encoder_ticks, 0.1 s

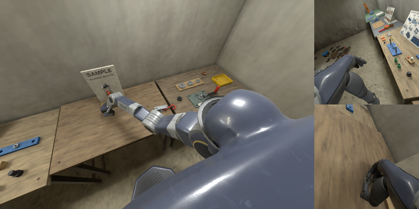R joints -11 48 -9 31 28 -47 -36, 653 -2 831, 0 0 -100, 75 66 0, 5, tips 18 32 106, 18 60 107, 6 44 72, -10 40 64, -21 39 57. L joints 99 103 -64 120 68 -107 107, 342 480 1230, 25 8 -97, -3 -100 -9, 96, tips 15 12 123, 21 -106 124, 4 -106 125, -13 -107 122, -28 -104 102. Torso joints 670. Base. Head -36 53. Camera 94 -42 1524, 49 -36 -80, -59 -81 0
1924,2598,1942,2401,2368,1518,1641,5,18,32,106,18,60,107,6,44,72,-10,40,64,-21,39,57,3172,3218,1315,3409,2827,833,3261,96,15,12,123,21,-106,124,4,-106,125,-13,-107,122,-28,-104,102,670,0,0,2048,1634,2648

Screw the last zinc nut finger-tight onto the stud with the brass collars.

1972,2535,1937,2559,2351,1421,1654,0,18,35,105,18,57,106,6,44,69,-10,40,61,-20,39,56,3172,3218,1316,3410,2828,832,3261,96,15,12,123,21,-106,124,4,-106,125,-13,-107,122,-28,-104,102,670,0,0,2048,1635,2648
